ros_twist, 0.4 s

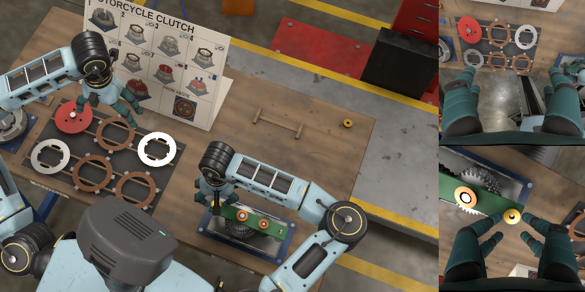R 380 -78 92, 0 0 -100, -29 96 0, 31, tips 18 -23 131, 19 24 131, -19 23 131, -19 -24 131. L 433 200 308, 0 0 -100, 0 -100 0, 112, tips 19 66 131, 19 -66 131, -19 -66 131, -19 66 131. Base. Camera -135 -223 1466, 43 12 -90, 29 -96 1

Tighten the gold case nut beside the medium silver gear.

right_twist: {linear: {x: -0.008, y: 0.011, z: 0.000}, angular: {x: 0.00, y: 0.00, z: 0.66}}
right_gripper: {position: 0.031}
right_thumb: {thumb_x: 0.000, thumb_y: 0.000, thumb_z: 0.000}
right_index: {index_x: 0.000, index_y: 0.000, index_z: 0.000}
right_middle: {middle_x: 0.000, middle_y: 0.000, middle_z: 0.000}
right_ring: {ring_x: 0.000, ring_y: 0.000, ring_z: 0.000}
left_twist: {linear: {x: 0.000, y: 0.000, z: 0.000}, angular: {x: 0.00, y: 0.00, z: 0.00}}
left_gripper: {position: 0.112}
left_thumb: {thumb_x: 0.000, thumb_y: 0.000, thumb_z: 0.000}
left_index: {index_x: 0.000, index_y: 0.000, index_z: 0.000}
left_middle: {middle_x: 0.000, middle_y: 0.000, middle_z: 0.000}
left_ring: {ring_x: 0.000, ring_y: 0.000, ring_z: 0.000}
cmd_vel: {linear: {x: 0.000, y: 0.000}, angular: {z: 0.000}}
